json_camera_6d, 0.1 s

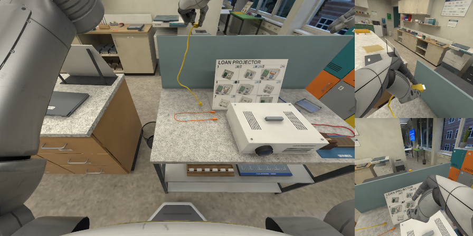R 419 -243 308, -53 24 81, 57 -61 55, 14, tips 15 29 134, 16 73 135, 7 47 80, -11 43 71. L 71 -380 468, 28 5 96, 91 30 -28, 7, tips 15 -32 134, 18 -61 136, 7 -48 68, -11 -47 60. Base. Head 0 48. Camera 1410, 0 -67 -74
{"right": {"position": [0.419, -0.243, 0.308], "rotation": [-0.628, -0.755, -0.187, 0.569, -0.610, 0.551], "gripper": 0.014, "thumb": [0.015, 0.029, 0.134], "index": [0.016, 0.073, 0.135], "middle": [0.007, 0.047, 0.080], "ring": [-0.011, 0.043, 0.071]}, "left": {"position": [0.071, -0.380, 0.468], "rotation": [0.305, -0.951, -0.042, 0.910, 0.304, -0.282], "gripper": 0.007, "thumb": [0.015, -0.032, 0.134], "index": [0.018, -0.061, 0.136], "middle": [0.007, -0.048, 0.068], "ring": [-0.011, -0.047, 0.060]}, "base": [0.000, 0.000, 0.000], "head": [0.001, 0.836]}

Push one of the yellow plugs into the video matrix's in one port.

{"right": {"position": [0.419, -0.243, 0.308], "rotation": [-0.630, -0.754, -0.186, 0.570, -0.611, 0.550], "gripper": 0.014, "thumb": [0.015, 0.029, 0.134], "index": [0.016, 0.072, 0.135], "middle": [0.007, 0.047, 0.080], "ring": [-0.011, 0.044, 0.071]}, "left": {"position": [0.056, -0.408, 0.415], "rotation": [0.305, -0.952, -0.041, 0.911, 0.304, -0.279], "gripper": 0.000, "thumb": [0.019, -0.064, 0.121], "index": [0.024, -0.030, 0.120], "middle": [0.007, -0.048, 0.068], "ring": [-0.011, -0.047, 0.060]}, "base": [0.000, 0.000, 0.000], "head": [0.001, 0.833]}
